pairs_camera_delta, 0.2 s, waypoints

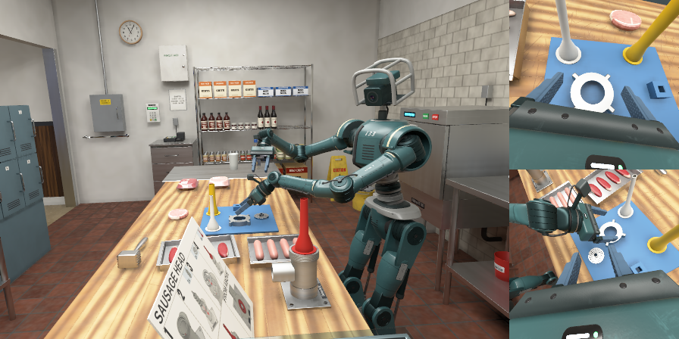R 24 -1 1623, -16 84 -52, -96 -2 26, 51. L -62 173 1528, -75 62 23, 13 -20 97, 107. Base. Camera 567, -3 -98 -21

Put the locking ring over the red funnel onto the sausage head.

R: position x=+0 y=+0 z=+0 rotation rx=+0.2 ry=-0.1 rz=-0.5 | L: position x=-3 y=+15 z=+7 rotation rx=+0.3 ry=+0.4 rz=+0.1 | base forward=+0 left=+0 turn_left=+0.0
